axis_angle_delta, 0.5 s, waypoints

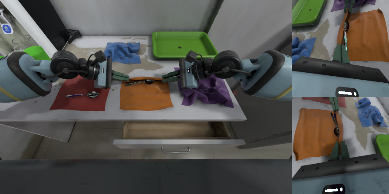R 545 -86 158, 26 77 -59, 91 1 41, 8. L 549 87 157, 28 -76 -59, -91 -1 -42, 2. Base. Head 0 57. Camera 234 0 496, 54 0 -84, 0 -100 0

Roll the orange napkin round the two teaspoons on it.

right position: 0.0 0.0 0.0; gripper: 1.8
left position: 0.0 0.0 0.0; rotation: -0.02 -1.00 0.00 0.5; gripper: 1.8
base: 0.0 0.0 0.0
head: -0.1 -0.1
